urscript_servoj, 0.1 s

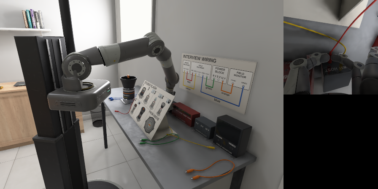R joints -27 72 33 73 -38 46 -80, 474 534 39, -14 22 -97, -57 78 26, 2, tips 0 -15 157, 30 122 159, 0 10 160, -30 126 155. Torso joints 873. Base. Camera 463 -691 579, -14 93 -33, 99 15 1
servoj([-0.4640, 1.2517, 0.5781, 1.2776, -0.6624, 0.8109, -1.3958])
rq_move(251)
set_thumb([0.000, -0.015, 0.157])
set_index([0.030, 0.122, 0.159])
set_middle([0.000, 0.010, 0.160])
set_ring([-0.030, 0.126, 0.155])
set_torso([0.873])
set_base([0.000, 0.000, 0.0000])

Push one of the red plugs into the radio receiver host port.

servoj([-0.4654, 1.2571, 0.5790, 1.2610, -0.6637, 0.8201, -1.4046])
rq_move(255)
set_thumb([0.000, 0.000, 0.148])
set_index([0.030, 0.126, 0.155])
set_middle([0.000, -0.015, 0.141])
set_base([0.000, 0.000, 0.0002])
